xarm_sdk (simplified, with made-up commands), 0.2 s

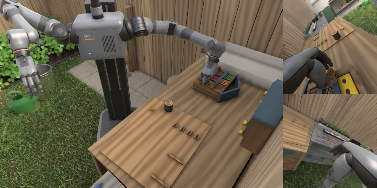R 451 -260 354, 0 1 -100, 94 34 1, 96, tips 17 -13 122, 29 106 123, 6 107 125, -18 107 121. L 208 623 99, 0 -1 -100, -81 58 0, 31, tips 18 -22 123, 26 -70 124, 6 -70 125, -13 -41 60. Base. Camera 1196 232 946, -73 -1 -68, 3 100 -5
right.set_servo_cartesian([450.7, -260.4, 353.8, 179.7, -0.3, 109.6])
right.set_gripper_position(850)
right.move_thumb(16.8, -12.7, 121.9)
right.move_index(29.1, 106.0, 123.5)
right.move_middle(5.6, 107.0, 124.6)
right.move_ring(-18.0, 106.8, 121.1)
left.set_servo_cartesian([207.9, 622.9, 99.4, -179.7, -0.8, -125.4])
left.set_gripper_position(273)
left.move_thumb(17.5, -22.4, 123.3)
left.move_index(25.6, -69.5, 124.4)
left.move_middle(5.6, -69.9, 124.8)
left.move_ring(-13.3, -41.0, 59.9)
base.move(0.0, 0.0, 0.0)

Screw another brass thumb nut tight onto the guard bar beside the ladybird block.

right.set_servo_cartesian([451.1, -260.8, 353.4, 179.7, -0.3, 109.6])
left.set_servo_cartesian([211.3, 622.3, 99.1, -179.8, -0.9, -99.5])
left.set_gripper_position(292)
left.move_thumb(16.5, -22.1, 123.3)
left.move_index(25.8, -71.1, 124.4)
left.move_middle(5.6, -70.7, 124.8)
left.move_ring(-13.3, -40.1, 65.2)
